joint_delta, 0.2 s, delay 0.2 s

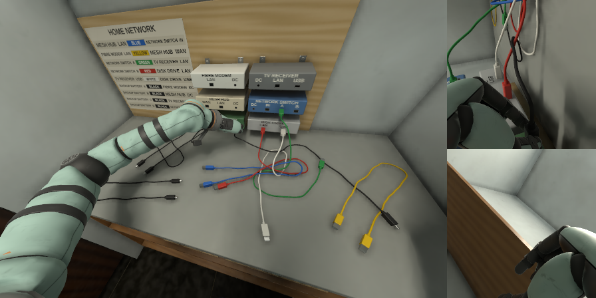R joints 83 32 24 116 -141 66 131, 540 -206 527, 92 38 10, -26 42 87, 16, tips 13 20 105, 12 60 105, 5 36 62. L joints 75 59 -46 96 87 -49 -44, 684 132 69, 74 -1 -67, 1 100 0, 2, tips 13 -29 104, 13 -48 105, 5 -38 53. Torso joints 114. Base. Head 17 27. Camera 245 26 415, 67 26 -70, 27 -96 -9

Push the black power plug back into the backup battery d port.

R500499500498501499499501t500500500i500500500m500500500 L503492499482507501484498t503480492i504520491m500500500 B500500500
